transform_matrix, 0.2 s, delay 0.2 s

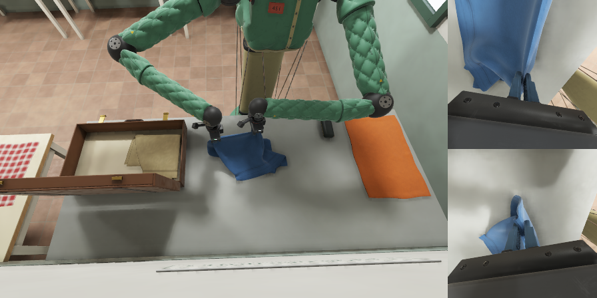R 579 -338 940, 0 0 -100, -98 -18 0, 10. L 541 -134 940, 0 0 -100, -98 -18 0, 7. Base. Camera 1096 -283 1894, -44 -1 -90, 2 100 -2
right matrix: 0.183 -0.983 0.003 0.579 -0.983 -0.183 0.000 -0.338 0.000 -0.003 -1.000 0.940; gripper: 0.010
left matrix: 0.184 -0.983 0.002 0.541 -0.983 -0.184 0.003 -0.134 -0.003 -0.003 -1.000 0.940; gripper: 0.007
base: 0.000 0.000 0.000

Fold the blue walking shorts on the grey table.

right matrix: 0.191 -0.982 0.002 0.559 -0.982 -0.191 0.001 -0.351 0.000 -0.002 -1.000 0.915; gripper: 0.005
left matrix: 0.184 -0.983 0.002 0.521 -0.983 -0.184 0.005 -0.147 -0.004 -0.003 -1.000 0.916
